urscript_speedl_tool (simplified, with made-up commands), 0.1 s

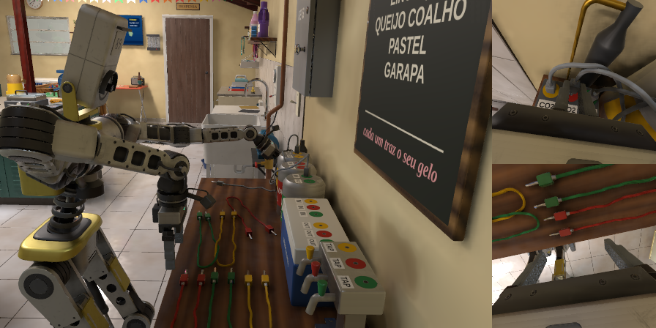R -157 451 794, 0 100 0, 1 0 -100, 110. L 189 449 1551, 80 60 1, 1 0 -100, 17. Base. Camera 553, 1 28 96, 100 -2 0

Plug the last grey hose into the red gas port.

right: speedl(in_tool([0.000, 0.000, 0.000, 0.00, 0.00, 0.00]), a=5)
right: rq_move(0)
left: speedl(in_tool([-0.056, -0.002, 0.025, -0.01, -0.10, 0.01]), a=5)
left: rq_move(255)
set_base([0.000, 0.000, 0.00])
